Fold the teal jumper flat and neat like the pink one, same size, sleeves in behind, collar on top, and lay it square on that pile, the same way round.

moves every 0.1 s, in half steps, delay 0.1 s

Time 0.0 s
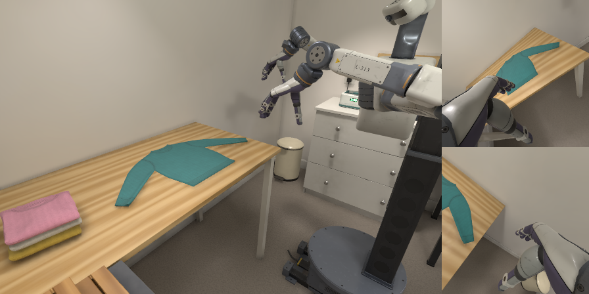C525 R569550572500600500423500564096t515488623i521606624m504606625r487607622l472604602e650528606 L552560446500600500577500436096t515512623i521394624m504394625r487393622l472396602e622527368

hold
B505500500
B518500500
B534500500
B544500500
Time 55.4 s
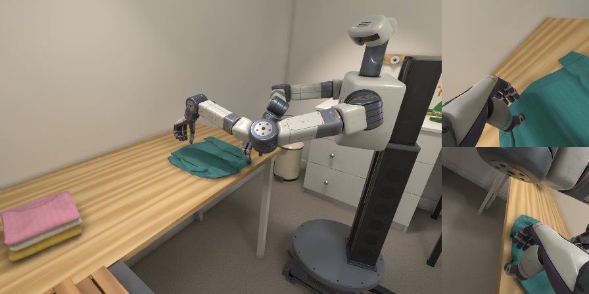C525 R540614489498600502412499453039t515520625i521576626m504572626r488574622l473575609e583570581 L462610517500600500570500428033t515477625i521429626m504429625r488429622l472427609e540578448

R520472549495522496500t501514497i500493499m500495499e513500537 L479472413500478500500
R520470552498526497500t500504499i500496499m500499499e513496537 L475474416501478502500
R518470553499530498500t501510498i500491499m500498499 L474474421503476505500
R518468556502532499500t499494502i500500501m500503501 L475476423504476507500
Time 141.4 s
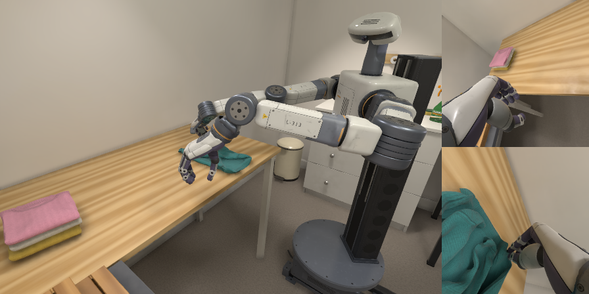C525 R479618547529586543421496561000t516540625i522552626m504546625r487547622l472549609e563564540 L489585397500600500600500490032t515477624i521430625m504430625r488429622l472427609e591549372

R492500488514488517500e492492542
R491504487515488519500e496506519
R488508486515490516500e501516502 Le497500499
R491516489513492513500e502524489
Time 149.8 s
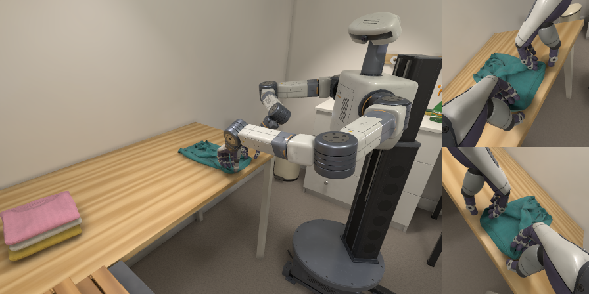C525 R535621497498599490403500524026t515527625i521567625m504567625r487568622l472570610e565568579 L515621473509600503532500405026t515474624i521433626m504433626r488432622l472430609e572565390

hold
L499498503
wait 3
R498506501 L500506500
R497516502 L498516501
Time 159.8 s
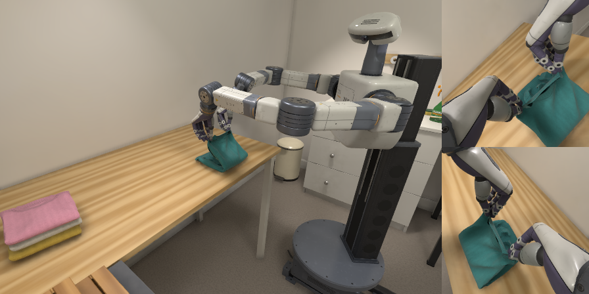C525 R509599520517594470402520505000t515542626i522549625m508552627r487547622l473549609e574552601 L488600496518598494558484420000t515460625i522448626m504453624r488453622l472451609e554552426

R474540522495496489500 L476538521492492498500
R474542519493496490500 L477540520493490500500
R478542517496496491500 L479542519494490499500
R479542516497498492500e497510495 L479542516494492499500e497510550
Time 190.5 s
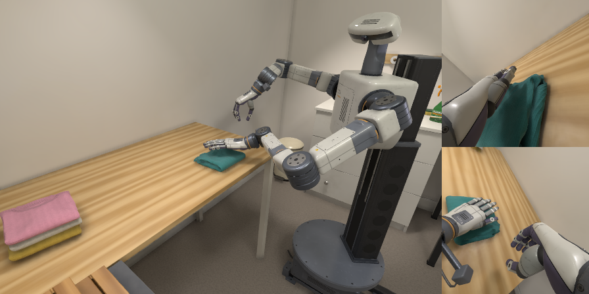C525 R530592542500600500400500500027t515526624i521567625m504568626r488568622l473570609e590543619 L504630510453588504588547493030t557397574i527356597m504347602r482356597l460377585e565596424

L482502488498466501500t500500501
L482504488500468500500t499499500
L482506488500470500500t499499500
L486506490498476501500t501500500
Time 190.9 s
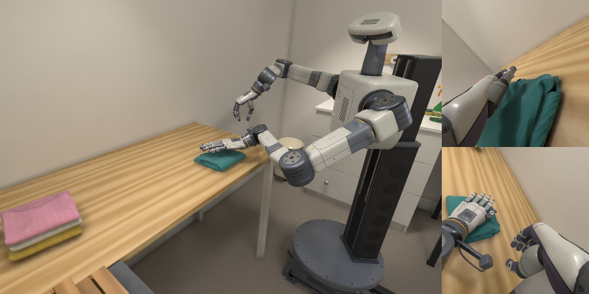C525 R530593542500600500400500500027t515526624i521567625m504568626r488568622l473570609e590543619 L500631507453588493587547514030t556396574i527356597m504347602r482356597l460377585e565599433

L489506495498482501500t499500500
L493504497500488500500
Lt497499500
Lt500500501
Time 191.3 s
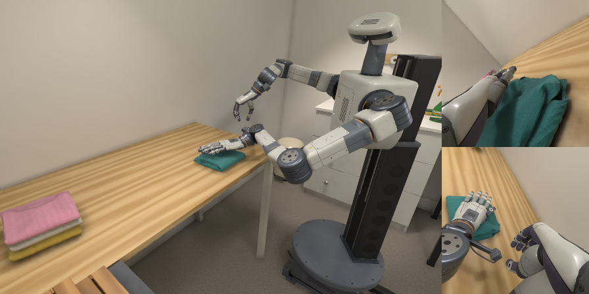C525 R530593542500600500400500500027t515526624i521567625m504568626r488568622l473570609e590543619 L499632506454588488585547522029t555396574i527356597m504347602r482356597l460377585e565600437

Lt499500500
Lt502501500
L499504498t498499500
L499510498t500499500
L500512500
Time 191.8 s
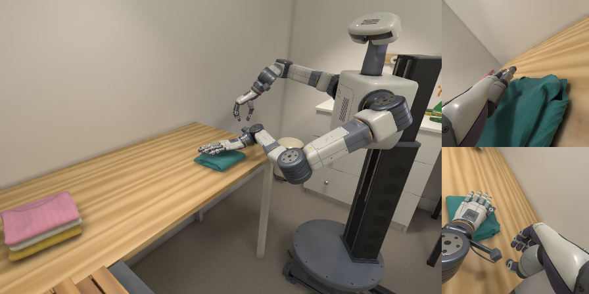C525 R530593542500600500400500500027t515526624i521567625m504568626r488568622l473570609e590543619 L499632506454588488585548522030t555396575i527356597m504347602r482356597l460377585e565600436

L500512500
L500512500
L500512500e499498498
L500510500
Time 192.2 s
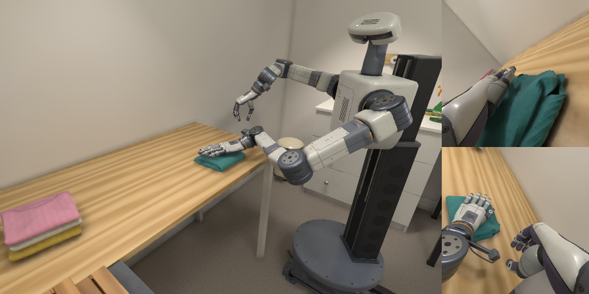C525 R530593542500600500400500500027t515526624i521567625m504568626r488568622l473570609e590543619 L499635506454588488585547522030t556396574i527356597m504347602r482356597l460377585e565601437

L500510500t499500500
L500512500
L500512500
L500512500
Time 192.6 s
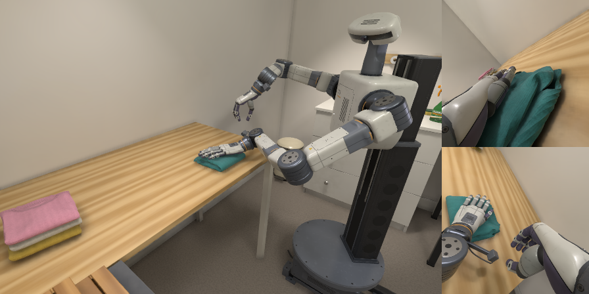C525 R530593542500600500400500500027t515526624i521567625m504568626r488568622l473570609e590543619 L499637506454588488585547522030t555396574i527356597m504347602r482356597l460377585e566601437

L500512500
L500512500
L500512500
L500512500
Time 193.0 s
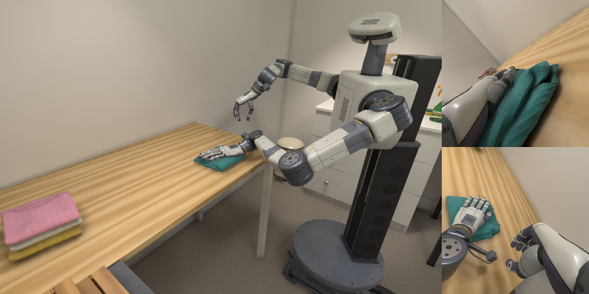C525 R530592542500600500400500500027t515526624i521567625m504568626r488568622l473570609e590543619 L499640506454588488585548522030t555396574i527356597m504347602r482356597l460377585e566602437

L500512500
L500512500t501500500
L500514500
L500514500
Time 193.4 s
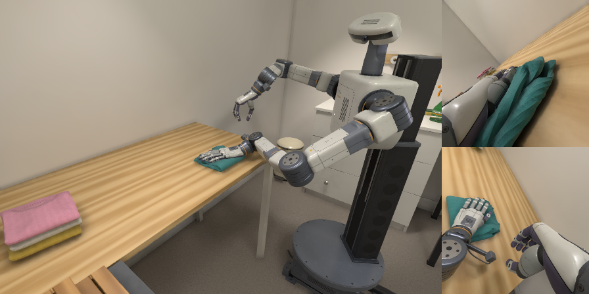C525 R530592542500600500400500500027t515526624i521567625m504568626r488568622l473570609e590543619 L499642506454588488585548522030t556396574i527356597m504347602r482356597l460377585e567603437

L500500500
Ll501500500
hold
Lt499500501
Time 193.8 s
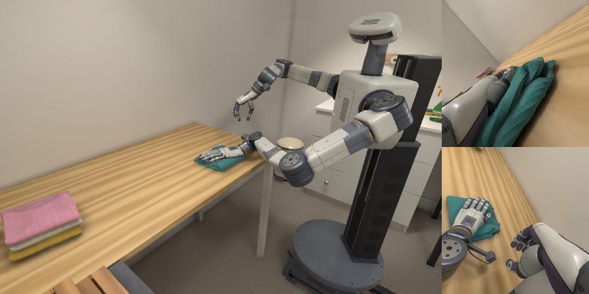C525 R530593542500600500400500500027t515526624i521567625m504568626r488568622l473570609e590543619 L499642506454588488585547522030t556396574i527356597m504347602r482355597l460377585e567603437

hold
hold
L499504496500504500500
L498504489500508500500l500501501
L496504483500512500500
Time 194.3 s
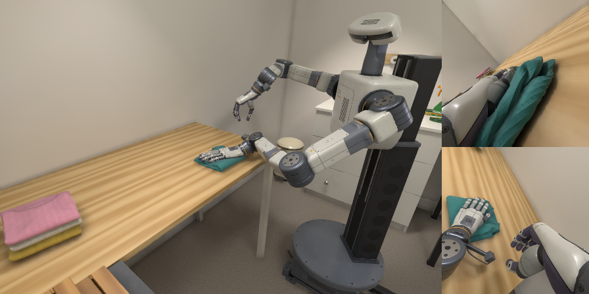C525 R530592542500600500400500500027t515526624i521567625m504568626r488568622l473570609e590543619 L499642505454588490586547520030t555396575i527356597m504347602r482355597l461377585e567603435

L494502480500516500500
L493502476500520500500l499500500
L494504473500522500500t500500499
L493504471500522500500
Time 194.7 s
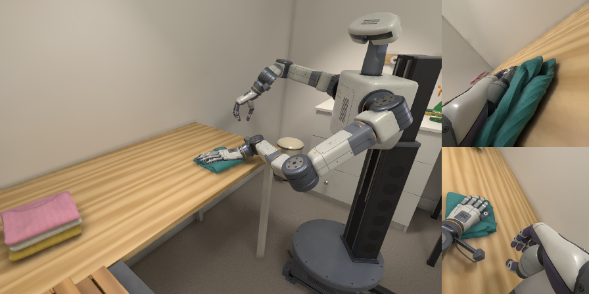C525 R530592542500600500400500500027t515526624i521567625m504568626r488568622l473570609e590543619 L498642501453588496588547507030t555396575i527356597m504347602r482355597l460377585e568601426

L493502471500520500500
L493502471500520500500
L494504473500522500500e506478448
L493504471502522499500t499500500
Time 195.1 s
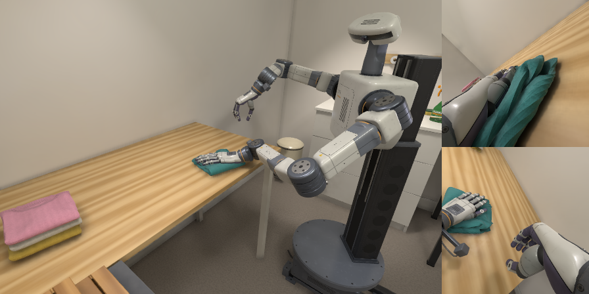C525 R530592542500600500400500500027t515526624i521567625m504568626r488568622l473570609e590543619 L497642496453588502588547493030t555396574i527356597m504347602r482355597l460377585e569598415

L491502472502522499500t498499500
L493504471500522500500t497499500
L493502471500522500500t496499501
L493502471503522501500
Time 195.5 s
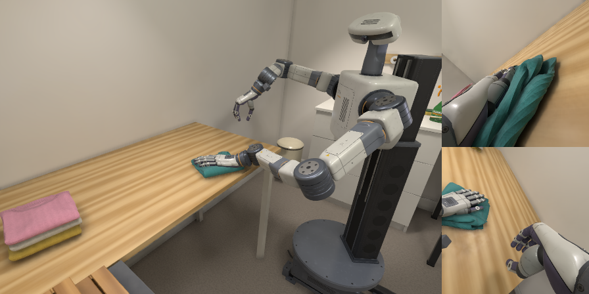C525 R530592542500600500400500500027t515526624i521567625m504568626r488568622l473570609e590543619 L495642491454588510586547480029t553395574i527356597m504347602r482355597l460377585e571594406

L490502471503522501500
L490502471500522500500l501500501
L492502469500520500500t501500500
L492504474502520499500
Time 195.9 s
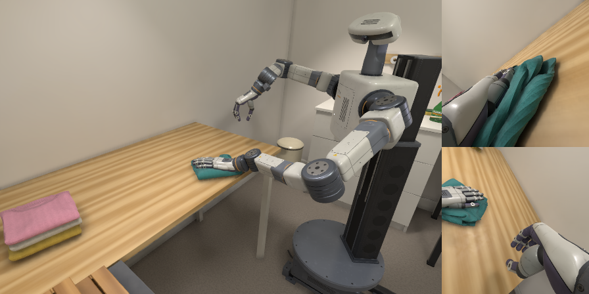C525 R530592542500600500400500500027t515526624i521567625m504568626r488568622l473570609e590543619 L494642485456588517582547467029t551395575i527356597m504347602r482355597l460377585e574590398

L492502477502518499500
L494502480500514500500l500501500
L496502483501510502500l499501499
Lt499500499l499501499
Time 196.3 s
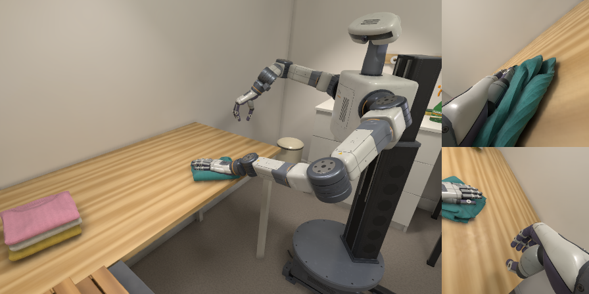C525 R530592542500600500400500500027t515526624i521567625m504568626r488568622l473570609e590543619 L493642482458588522578547458029t552395575i527356597m504347602r482355597l461379587e575587394

L497502495502502499500l500501500
L498504497l500501499
Lt499499500l499497494
Lt498499500l498496492
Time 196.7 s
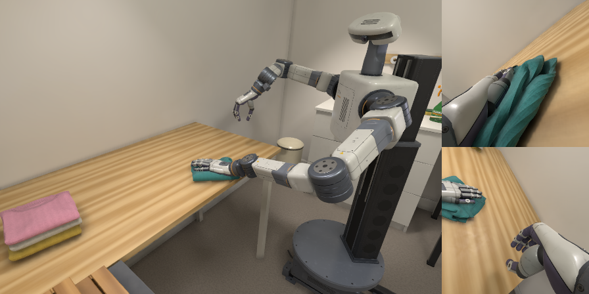C525 R530592542500600500400500500027t515526624i521567625m504568626r488568622l473570609e590543619 L493642481459588522577547457029t551395574i527356597m504347602r482355597l461380589e575586394

Lt499499500l498495491
Lt501501500l499497493
L499502498l500500499
Ll501501503
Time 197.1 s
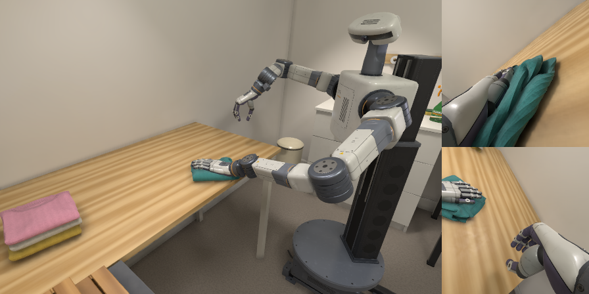C525 R530592542500600500400500500027t515526624i521567625m504568626r488568622l473570609e590543619 L493642481459588522577547457029t551395574i527356597m504347602r482355597l459375580e575586394

Lt499500501
Lt498499501l501502503
Ll500501502
Lt501500500
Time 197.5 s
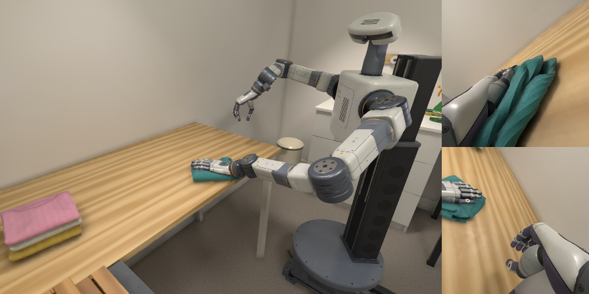C525 R530592542500600500400500500027t515526624i521567625m504568626r488568622l473570609e590543619 L493642481459588522577547457028t550394575i527356597m504347602r482355597l460377584e575586394

Ll500500501
hold
Lt501501500
Ll500501501
L498502494500504500500
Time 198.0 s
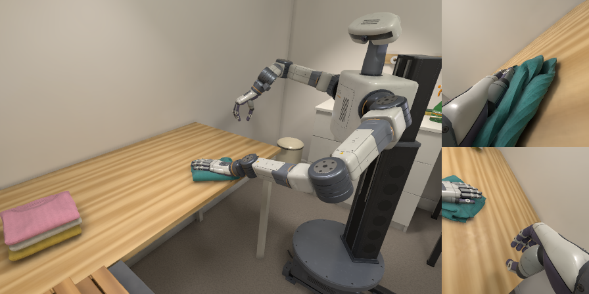C525 R530592542500600500400500500027t515526624i521567625m504568626r488568622l473570609e590543619 L493642481459588522577547457029t551395574i527356597m504347602r482355597l460377585e575586394

L497502488500508500500t499500500
L497502481501512502500t498499500
L496504476501516502500t500499500
L496504472500520500500t501500500
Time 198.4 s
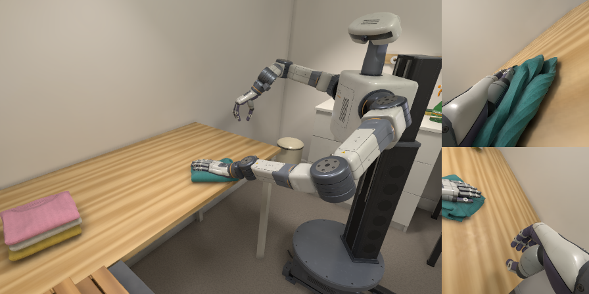C525 R530592542500600500400500500027t515526624i521567625m504568626r488568622l473570609e590543619 L493642478461588526573547451028t551395574i527356597m504347602r482355597l460378586e576584391

L493502468502522499500
L492502467502522499500
L494504466502524499500
L493502468500524500500
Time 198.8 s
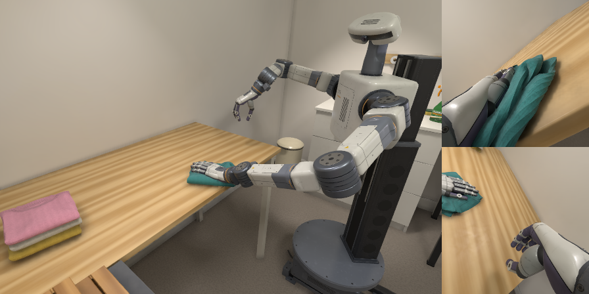C525 R530592542500600500400500500027t515526624i521567625m504568626r488568622l473570609e590543619 L492642472466588532564547439029t552395574i527356597m504347602r482355597l460378585e576577389

L493502468500524500500
L493504468502524499500l500500499
L493504468502524499500
L493504468502522499500l500499499
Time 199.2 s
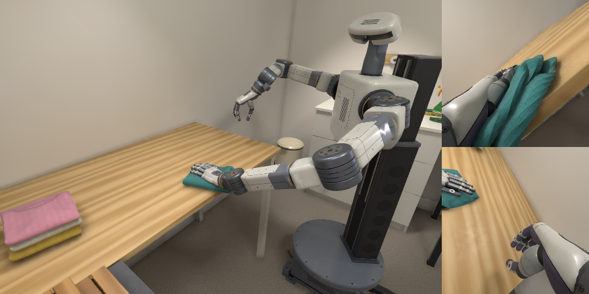C525 R530592542500600500400500500027t515526624i521567625m504568626r488568622l473570609e590543619 L491642466472588538552547429029t552395574i527356597m504347602r482355597l460378585e574573389

L493502468500522500500e493504507
L493502468500524500500
L493504468502524499500l500501501
L495504470502522499500
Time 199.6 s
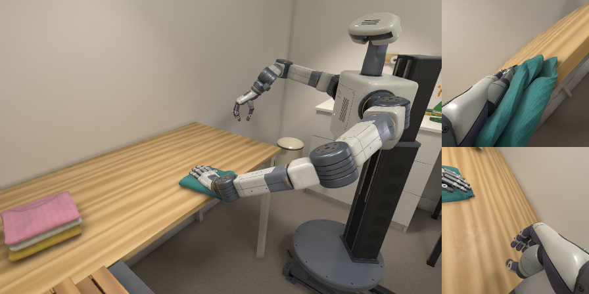C525 R530592542500600500400500500027t515526624i521567625m504568626r488568622l473570609e590544619 L490642460479588542540547421029t552395574i527356597m504347602r482355597l460377584e573573391

L495504474500520500500
L496502479500518500500l500500501
L495502482502514499500
L498504489502508499500
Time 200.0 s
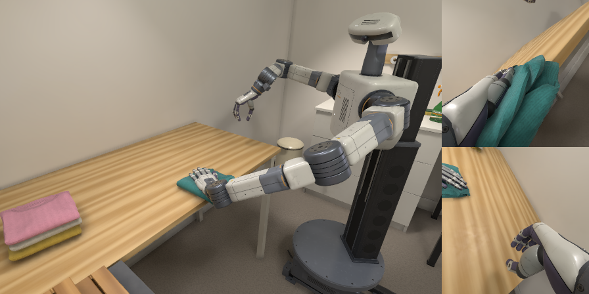C525 R530592542500600500400500500027t515526624i521567625m504568626r488568622l473570609e590544619 L489642455485588544529547417029t552395574i527356597m504347602r482355597l460377585e570574395

hold
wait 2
Ll500500499
Ll500500499
Ll500500499
